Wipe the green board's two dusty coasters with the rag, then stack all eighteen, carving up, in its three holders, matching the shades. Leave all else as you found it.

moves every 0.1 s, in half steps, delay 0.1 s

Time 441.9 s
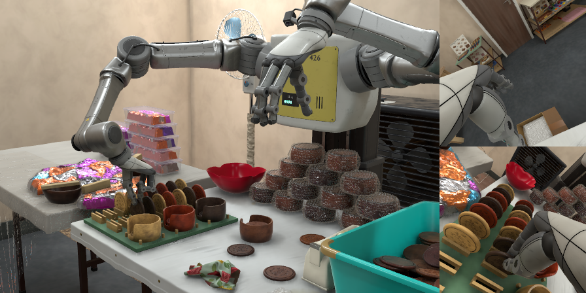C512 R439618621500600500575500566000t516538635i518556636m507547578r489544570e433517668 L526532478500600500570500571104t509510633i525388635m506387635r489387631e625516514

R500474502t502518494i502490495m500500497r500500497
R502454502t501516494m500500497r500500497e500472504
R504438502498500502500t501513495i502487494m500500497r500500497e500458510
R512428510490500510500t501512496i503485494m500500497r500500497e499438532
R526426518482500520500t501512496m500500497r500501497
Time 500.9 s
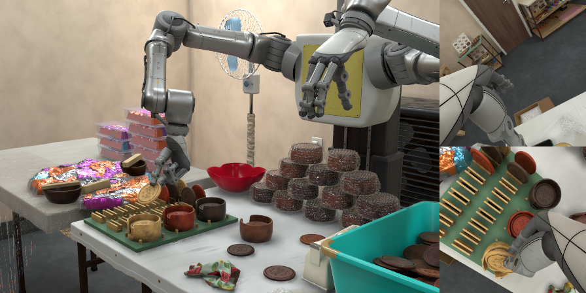C512 R454603602443566451550575544000t517541634i519559635m507548568r488546560e460499678 L549532497500600500570500571104t509510633i525388635m506387635r489387631e648516533

R494530486t501515495
R498510498t501515495
Rt501515495
Rt501515495
R500502502t501515495
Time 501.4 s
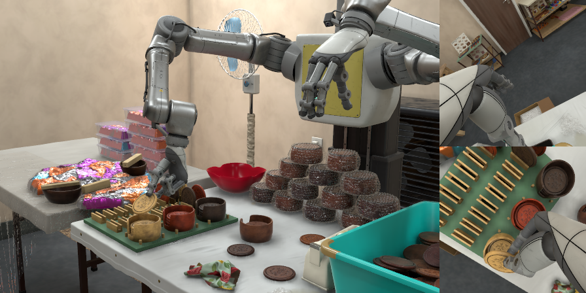C512 R453607599441563449547578541000t517541634i519559635m507548568r488546560e460501675 L549532497500600500570500571104t509510633i525388635m506387635r489387631e648516533

R496518500t501515495
R494532500
R492534498
R490524494t501511496i501489496
R494512498t500504499i500496499
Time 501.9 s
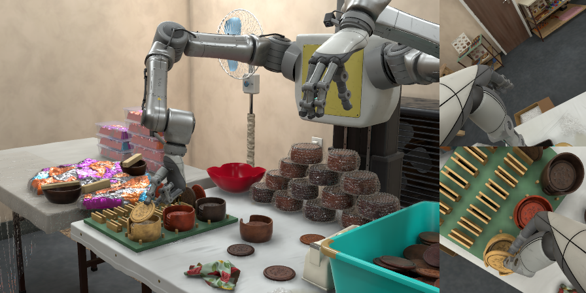C512 R451614598441563449548578542000t517541634i518559635m507548568r488546560e460507673 L549532497500600500570500571104t509510633i525388635m506387635r489387631e648516533

Rt500499500i500501500
hold
R502500502t500499500i500501500
hold
Rt500498500i500503500
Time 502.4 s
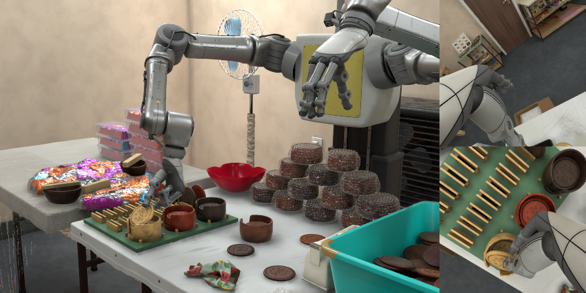C512 R451615598441563449547578541000t516538635i518561636m507548568r488546560e460507673 L549532497500600500570500571104t509510633i525388635m506387635r489387631e648516533

Rt499495499i499506499m500499503r500499503
Rt499496500m500499505r500499506
Rm500497506
Rm500500507r501499506
Rr501499505
